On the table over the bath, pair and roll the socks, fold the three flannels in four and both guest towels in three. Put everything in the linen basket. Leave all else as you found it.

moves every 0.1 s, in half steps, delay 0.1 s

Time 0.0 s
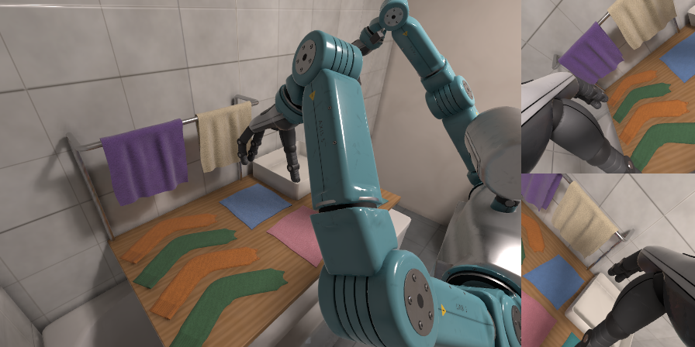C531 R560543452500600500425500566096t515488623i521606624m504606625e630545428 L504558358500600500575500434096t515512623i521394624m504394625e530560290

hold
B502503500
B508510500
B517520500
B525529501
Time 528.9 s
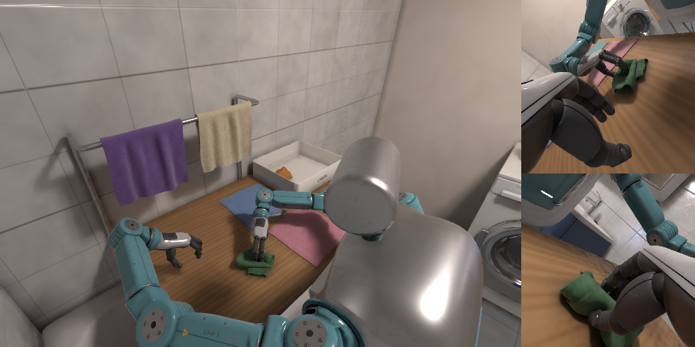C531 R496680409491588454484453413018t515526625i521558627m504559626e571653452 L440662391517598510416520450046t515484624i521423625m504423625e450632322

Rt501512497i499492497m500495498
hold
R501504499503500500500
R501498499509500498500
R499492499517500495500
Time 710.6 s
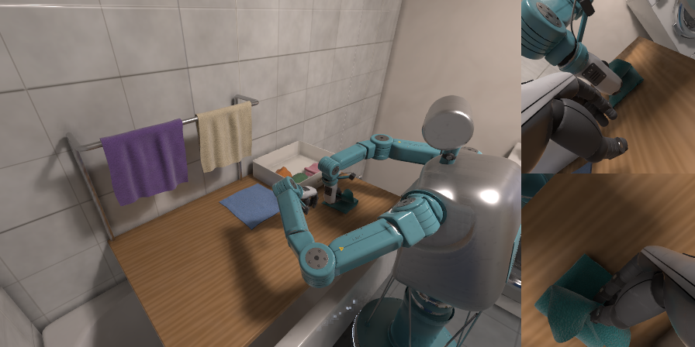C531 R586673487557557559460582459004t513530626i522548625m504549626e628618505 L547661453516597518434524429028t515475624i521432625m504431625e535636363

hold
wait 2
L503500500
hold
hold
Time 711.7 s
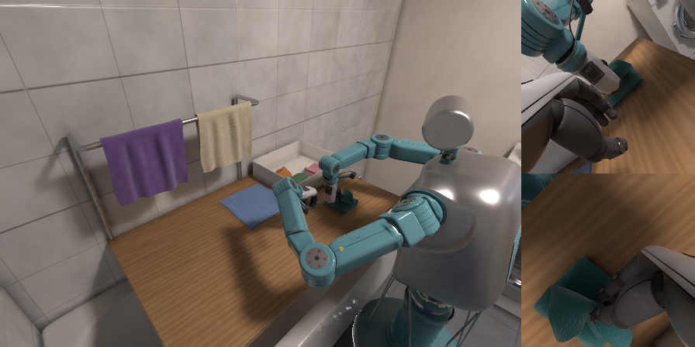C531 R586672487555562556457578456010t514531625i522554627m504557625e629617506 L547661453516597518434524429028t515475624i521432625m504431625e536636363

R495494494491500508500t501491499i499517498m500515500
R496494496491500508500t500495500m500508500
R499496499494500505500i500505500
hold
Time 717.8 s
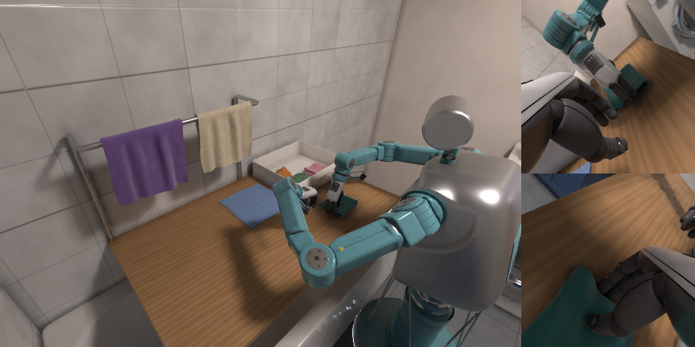C531 R581681479516597517433523429030t515523625i521567626m504568626e649633526 L547661453516597518434524429028t515475624i521432625m504431625e536636363

R503500503503500497500t500505500i500494500m500494500
R503500503503500497500t500505500i500494500m500494500
R504500504503500497500t500506500i500494500m500494500e499488501
R504500504503500497500t500506500i500493500m500494500
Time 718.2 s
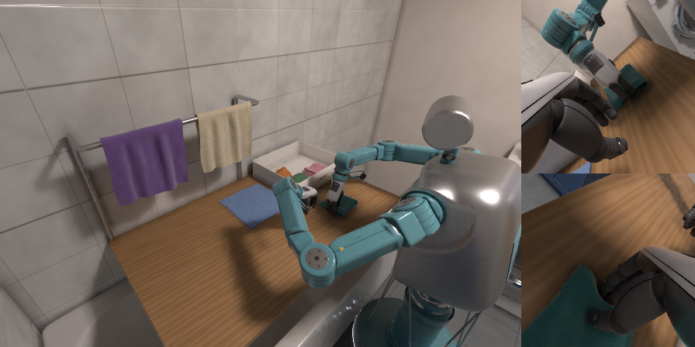C531 R582681479518596519434526430018t515527625i521560626m504560626e648631526 L547661453516597518434524429028t515475624i521432625m504431625e536636363

R504500504503500497500t500507499i500493499m500494499
R503500503503500497500t500507499i500492499m500494499
R503500503503500497500t500507499i500493499m500494499
R503500503503500497500t500506500i500494499m500495500
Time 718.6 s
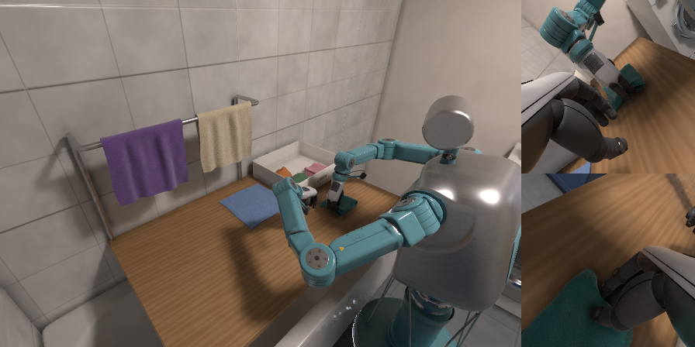C531 R583681480520596521434529431006t515532625i522552626m504554625e648630526 L547661453516597518434524429028t515475624i521432625m504431625e536636363

R504500504503500497500t500506500i500494499m500495500
Rt500502500m500494500
Rt500507498m500497498
Rt501513497i498493498m501496498
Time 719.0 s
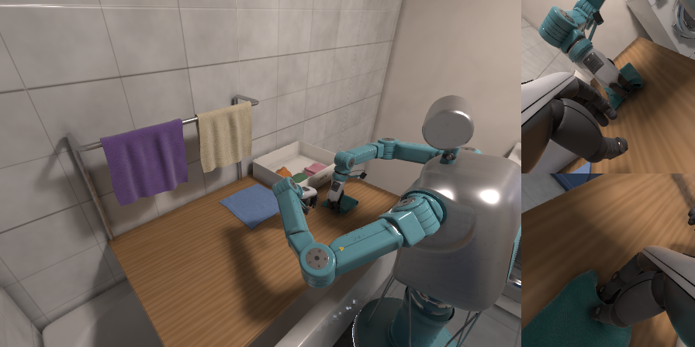C531 R583681481521595523434531431003t515532626i522549625m504550626e648630526 L547661453516597518434524429028t515475624i521432625m504431625e536636363

Rt501517495i498492497m501495497
Rt501516496
Rm500495498
hold
R500500500
R501496501
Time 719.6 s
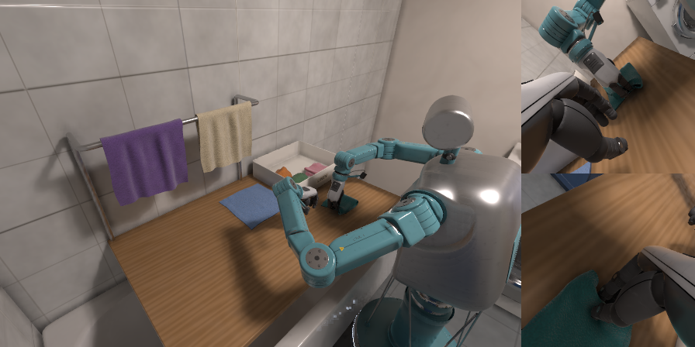C531 R583681481521595523435531431001t515534626i521550625m504550626e648630526 L547661453516597518434524429028t515475624i521432625m504431625e536636363

R503490503
R505482506
R507478507
R507476507
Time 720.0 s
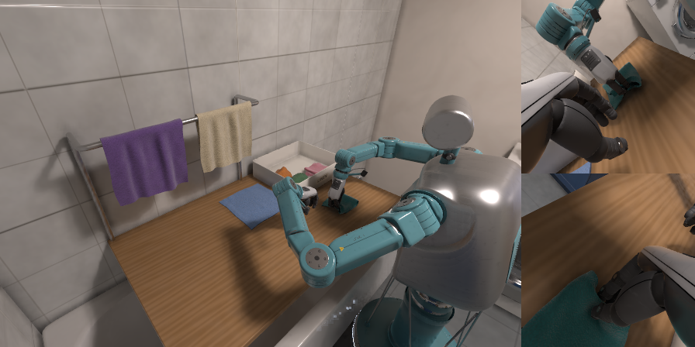C531 R584677482521595523434531431001t515534626i521550625m504550626e649628527 L547661453516597518434524429028t515475624i521432625m504431625e536636363

R505476506
R504482504
R503488503
hold
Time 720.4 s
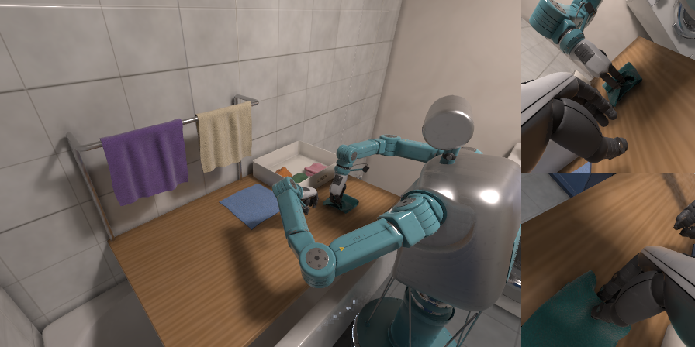C531 R585673483521595523435531431001t515534626i521550625m504550626e650626528 L547661453516597518434524429028t515475624i521432625m504431625e536636363

hold
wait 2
R503500503
R507500507
R509500513
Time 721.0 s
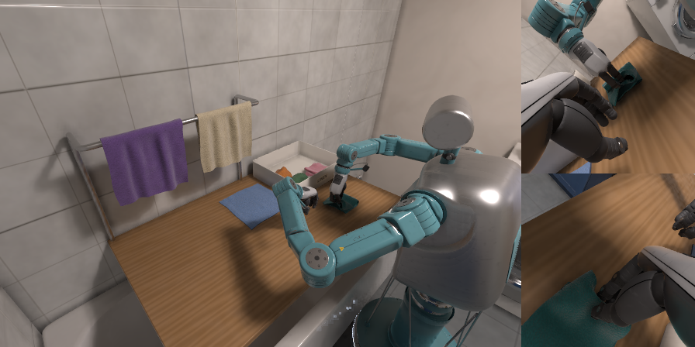C531 R586673483521595523434531431001t515534626i521550625m504550626e650626528 L547661453516597518434524429028t515475624i521432625m504431625e536636363

R512500516499500501500
R515498516
R513498518499500501500
R512500519497500503500
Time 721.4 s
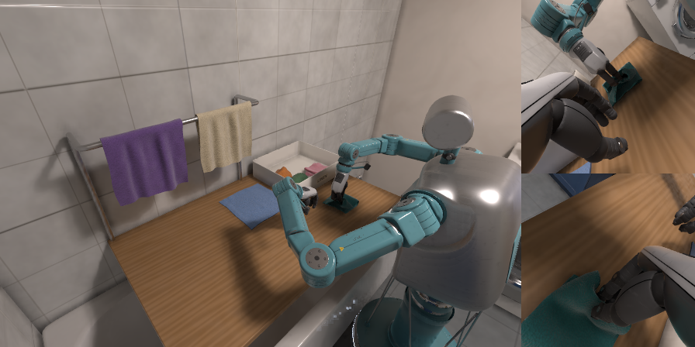C531 R588673487520595522434530431001t515534626i521550625m504550626e654627531 L547661453516597518434524429028t515475624i521432625m504431625e536636363

R509504516
R504510507
R497516500
R493518495
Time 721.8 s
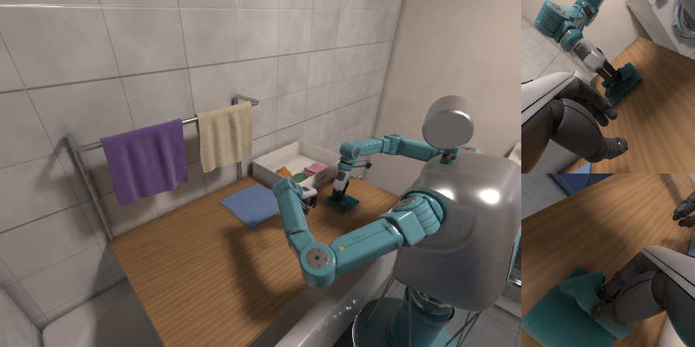C531 R590674489519596521434528430001t515534626i521550625m504550626e657628532 L547661453516597518434524429028t515475624i521432625m504431625e536636363

R492516494
R493512495
R497508497499500501500
R499504499
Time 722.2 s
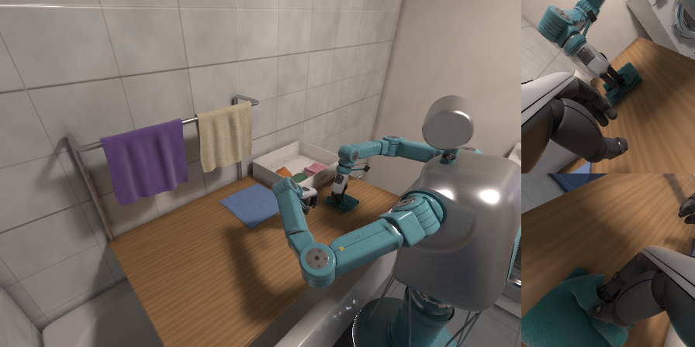C531 R588677488519596521434528430001t515534626i521550625m504550626e656630531 L547661453516597518434524429028t515475624i521432625m504431625e536636363

hold
hold
hold
hold
R497502497
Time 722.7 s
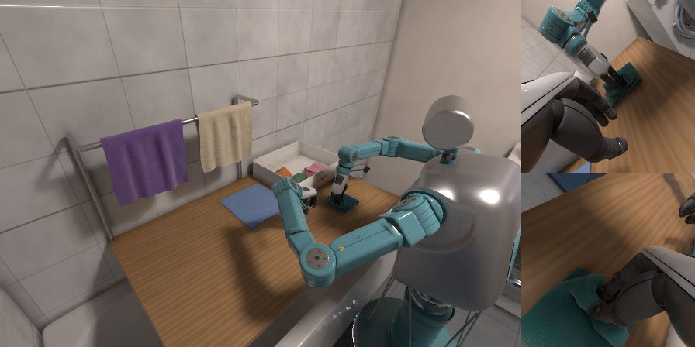C531 R588677488519596520434527430001t515534626i521550625m504550626e656630531 L547661453516597518434524429028t515475624i521432625m504431625e536636363

R496502493
R495502491499500501500
R493500490497500503500
R492500488497500503500
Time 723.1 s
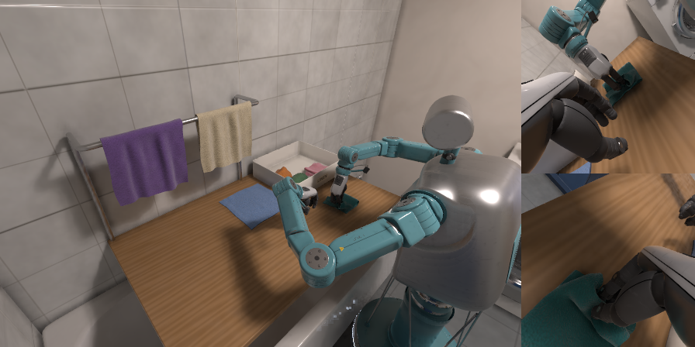C531 R587678486518597519434526430001t515534626i521550625m504550626e655630530 L547661453516597518434524429028t515475624i521432625m504431625e536636363

R494500487
R493500490499500501500
R496500493
R497502497499500501500
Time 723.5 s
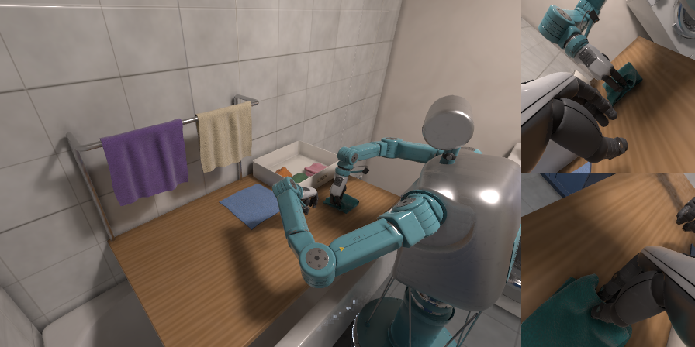C531 R586677484517597518433525430001t515534626i521550625m504550626e653631529 L547661453516597518434524429028t515475624i521432625m504431625e536636363

hold
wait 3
R499500499499500501500t501511496i500495498m500499498
R497500497t501499498i501509501m500511500
R497500497499500501500t500487499i500521502m500524501
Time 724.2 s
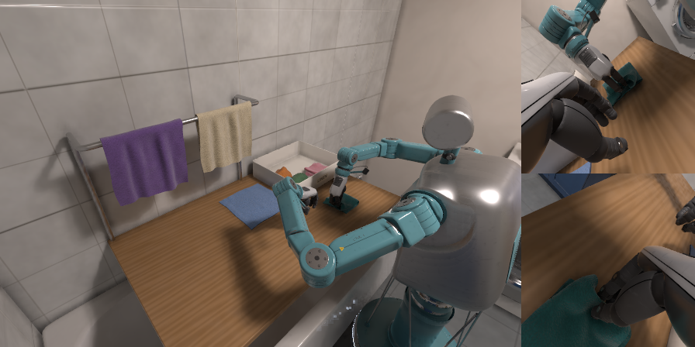C531 R585678484516597517433524429002t515533625i521550625m504551626e653631529 L547661453516597518434524429028t515475624i521432625m504431625e536636363

R497500497497500503500t500485499i500525501m500519500
R497500497t500484500i499520499m500515499
R497500497497500503500t500489500i500510498
R496500496t500497500
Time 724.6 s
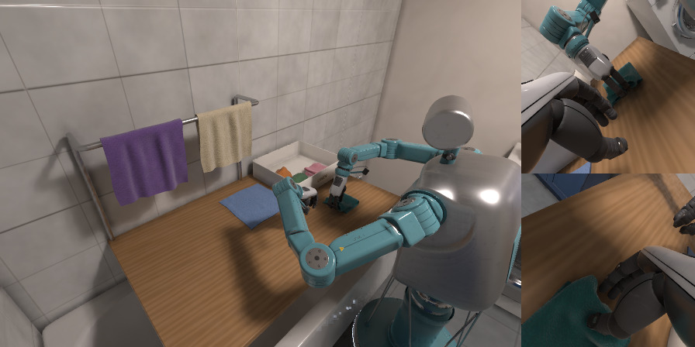C531 R585678483515598516433522429042t515517624i521575627m504574625e654632529 L547661453516597518434524429028t515475624i521432625m504431625e536636363

R496500496497500503500t500501500
R496500496
R497500497499500501500
R497500497497500503500t500501500
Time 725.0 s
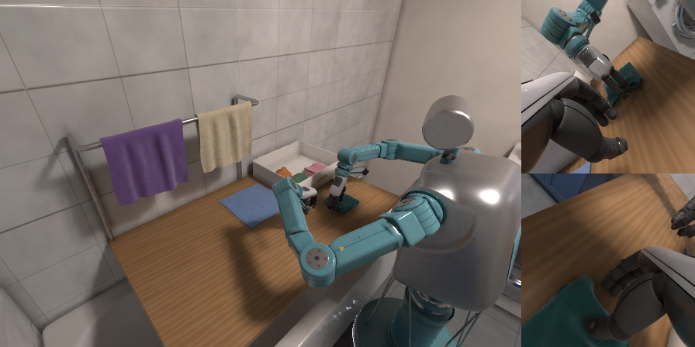C531 R584678482513598514433519429045t515516624i521576626m504576625e654632529 L547661453516597518434524429028t515475624i521432625m504431625e536636363

R497500497
hold
R499500499
hold
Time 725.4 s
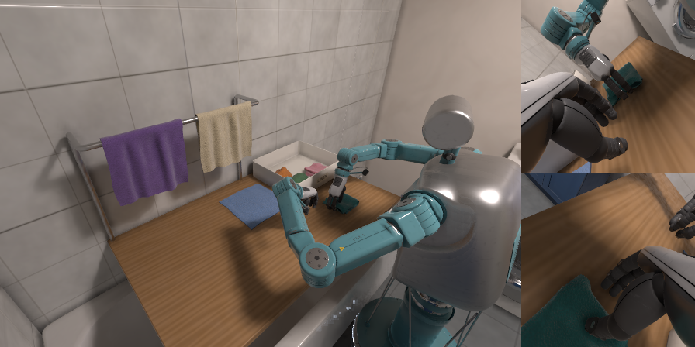C531 R583678481512598513432518429044t515517624i521576626m504576625e654633529 L547661453516597518434524429028t515475624i521432625m504431625e536636363

hold
hold
R500488500497500503500t500498500i500502500m500502500e505490506
R501474501494500505500
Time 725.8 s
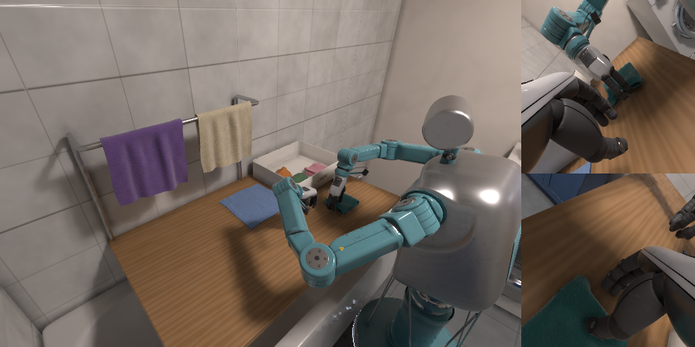C531 R583677481512599512432517428045t515517624i521577626m504577625e654632529 L547661453516597518434524429028t515475624i521432625m504431625e536636363

R503460503491500508500
R505454506488500511500
R515454516485500513500
R525460528484500515500
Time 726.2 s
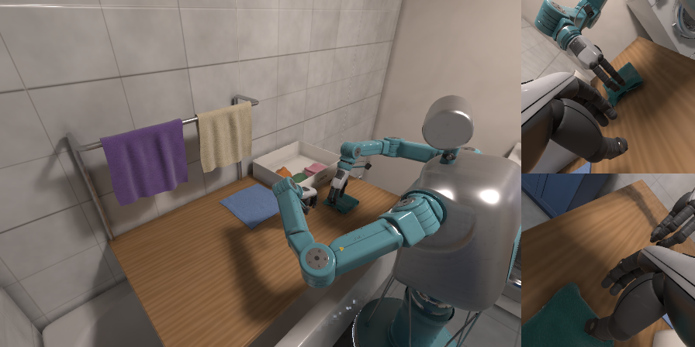C531 R584668483504600504431505427048t515515624i521578626m504578625e659631533 L547661453516597518434524429028t515475624i521432625m504431625e536636363

R535470536485500513500
R537480539487500512500
R539490543488500511500
R539496546490500509500
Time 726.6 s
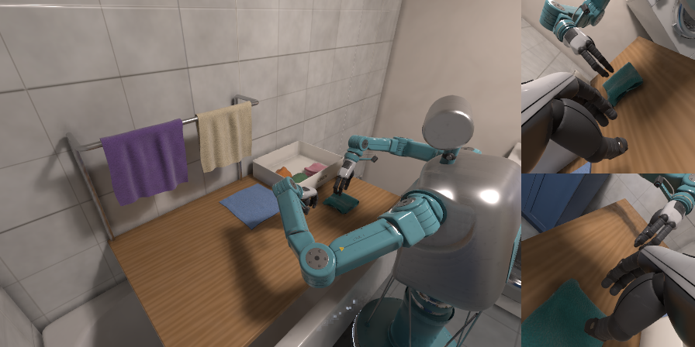C531 R592663490494600494431491428048t515515624i521578626m504578625e674634538 L547661453516597518434524429028t515475624i521432625m504431625e536636363

R539500546491500508500
R537502545491500508500
R535504542493500507500
R529504536494500505500e547502504
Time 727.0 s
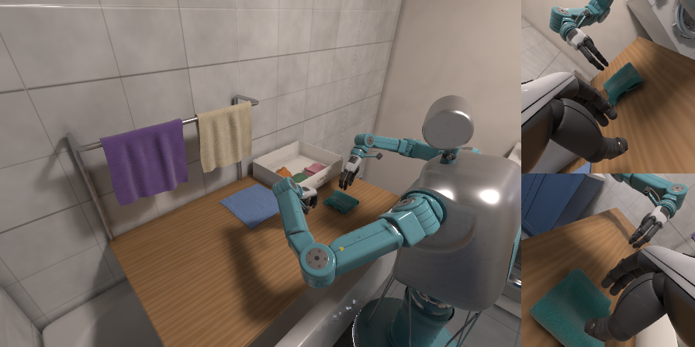C531 R600663500487598487432482429048t515515624i521578626m504578625e687637539 L547661453516597518434524429028t515475624i521432625m504431625e536636363

R523504525
R516506518497500500500
R508504509
R501502504499500501500
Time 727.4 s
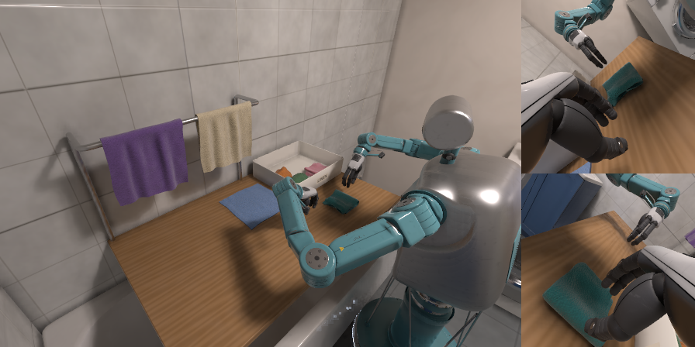C531 R603664504486598485432480429048t515515624i521578626m504578625e693637540 L547661453516597518434524429028t515475624i521432625m504431625e536636363

hold
R500500500
hold
R495508497
R489516494501502499500
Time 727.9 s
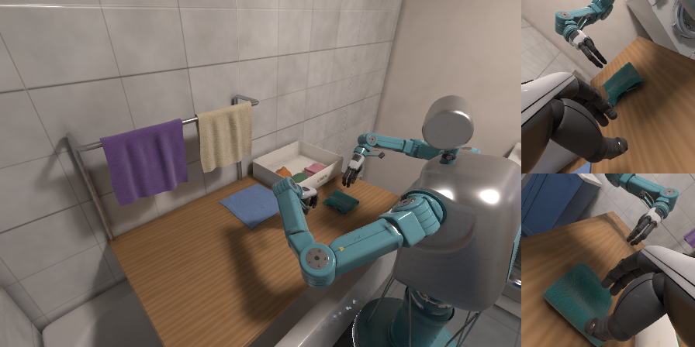C531 R603664504485598485433479429048t515515624i521578626m504578625e693637540 L547661453516597518434524429028t515475624i521432625m504431625e536636363

R484528491
R481536488500504500500
R482542489500506500500
R488542492501506499500
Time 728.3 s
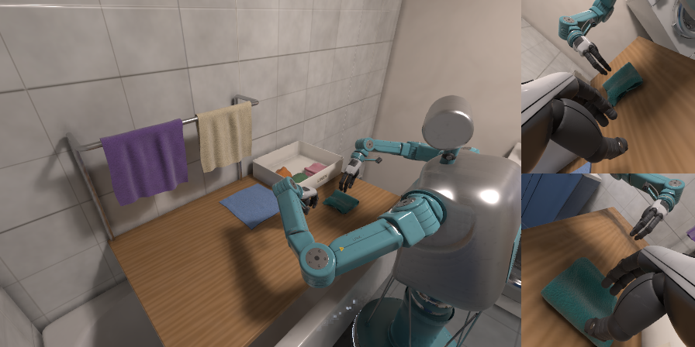C531 R599671502486598486431480431048t515515624i521578626m504578625e690641538 L547661453516597518434524429028t515475624i521432625m504431625e536636363

R495544497
R497542500500502500500
R500534500
R500522500
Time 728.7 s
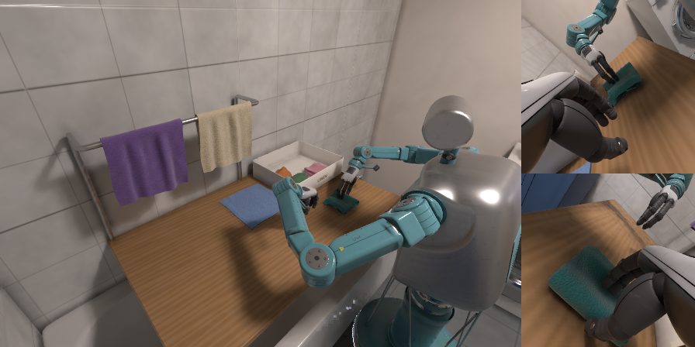C531 R598680501486598486429480432048t515515624i521578626m504578625e690645537 L547661453516597518434524429028t515475624i521432625m504431625e536636363

R500512500
R500504500
Rm501501500
hold
Rt500503500i500497500m500498500
R499500499499500501500t500505500i500495500m500495500
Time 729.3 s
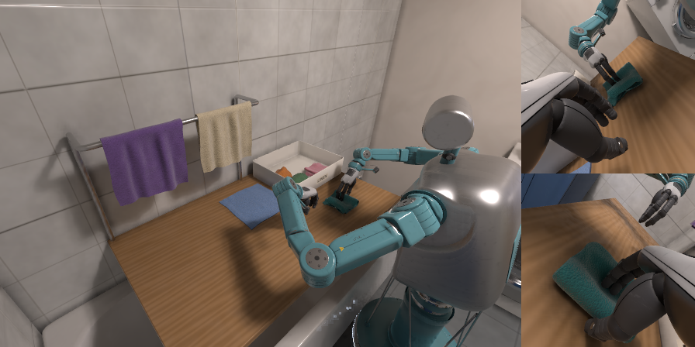C531 R598681501486598486429480432047t515516624i521578626m504578625e690645537 L547661453516597518434524429028t515475624i521432625m504431625e536636363

R497500497497500503500t500505500i500495500
R496502496496500504500t500505500i500494500m500495500
R496502496496500504500t500504500i500494500m500495500
R496500496497500505500t500504500i500494500
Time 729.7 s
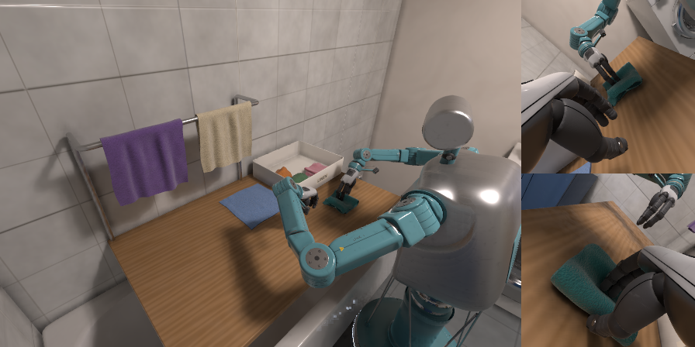C531 R597681500483597483430476433035t515521624i521572626m504572625e691647536 L547661453516597518434524429028t515475624i521432625m504431625e536636363

R497500497497500505500t500504500i500494500m500495500
R497500497497500503500t500505500i500493500m500495500
R495500497497500503500t500505500i500493500m500495500
R495500497496500504500t500505500i500493499m500495500
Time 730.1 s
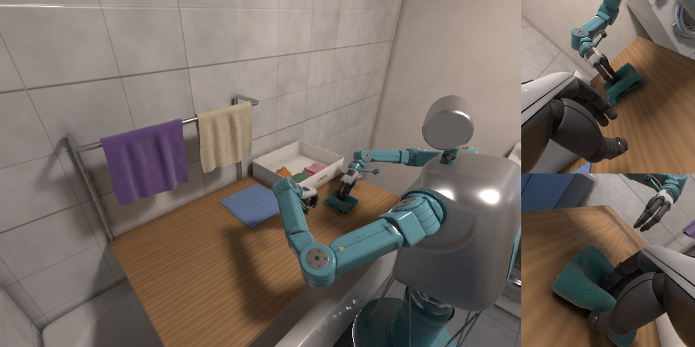C531 R596681499480596481431473433025t515526625i521565626m504566625e691648536 L547661453516597518434524429028t515475624i521432625m504431625e536636363

R497500497496500504500t500505500i500492499m500495500e503500500
R497502497496500504500t499505499i500493499m500495500
R496502496496500504500t500506500i500494500m500495500
R496500496496500504500i500493500m500495500
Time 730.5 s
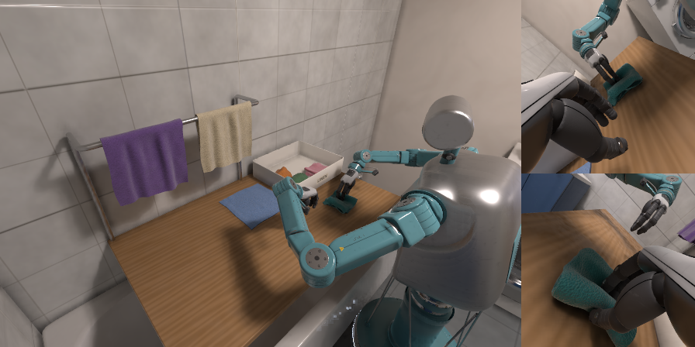C531 R596681499477595478431468435016t515529625i522559626m504561626e692648535 L547661453516597518434524429028t515475624i521432625m504431625e536636363

R496500496496500504500t500501500i499493500m500494500
Ri499491498m500494499
Ri500490497m500493499
Ri500495499m500493499
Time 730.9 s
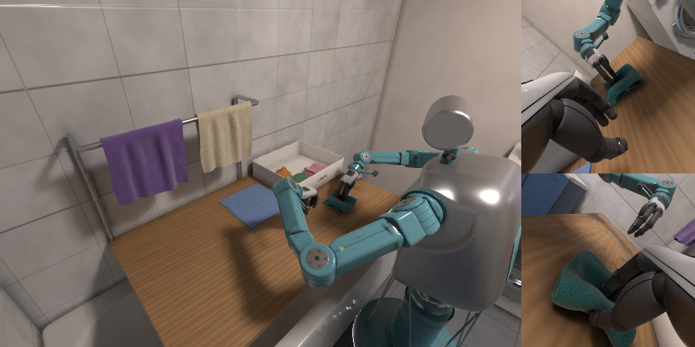C531 R595680498475594476432466435015t514525626i522554626m504557626e692649535 L547661453516597518434524429028t515475624i521432625m504431625e536636363

Rm500493499
Rt501508499i499496499m500497499
Rt501513498i499493498m500496498
Rt502517496i499490497m501494497
Rt502517496
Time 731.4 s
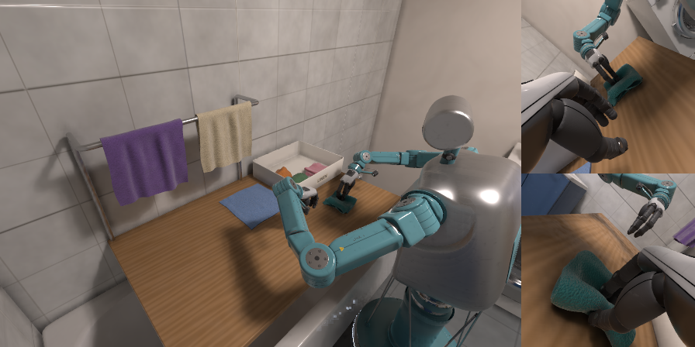C531 R595680498475594476432466435013t514526626i522553626m504555627e692649535 L547661453516597518434524429028t515475624i521432625m504431625e536636363

R499496499501500499500
R496484496504502496500
R493470493507502493500m500494497
R489454491509504492500i499491497
